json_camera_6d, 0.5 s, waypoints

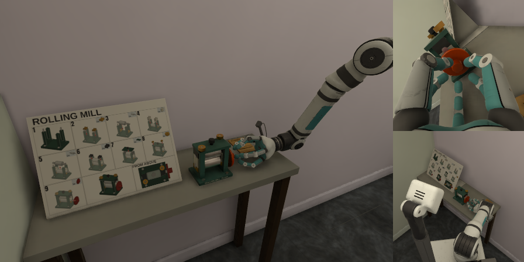R 172 90 922, -96 22 -19, 11 88 47, 44, tips 0 -30 146, 29 -9 146, 17 24 146, -18 25 146, -28 -9 146. Base. Camera 1364, 0 -89 -46
{"arm": {"position": [0.172, 0.090, 0.922], "rotation": [-0.268, -0.425, 0.864, 0.108, 0.878, 0.465], "gripper": 0.044, "thumb": [0.000, -0.030, 0.146], "index": [0.029, -0.009, 0.146], "middle": [0.017, 0.024, 0.146], "ring": [-0.018, 0.025, 0.146], "little": [-0.028, -0.009, 0.146]}, "base": [0.000, 0.000, 0.000]}

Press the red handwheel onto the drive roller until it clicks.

{"arm": {"position": [0.192, 0.025, 0.899], "rotation": [-0.268, -0.430, 0.862, 0.373, 0.779, 0.504], "gripper": 0.050, "thumb": [0.000, -0.033, 0.147], "index": [0.031, -0.010, 0.146], "middle": [0.020, 0.027, 0.146], "ring": [-0.020, 0.027, 0.146], "little": [-0.031, -0.010, 0.147]}, "base": [0.000, 0.000, 0.000]}
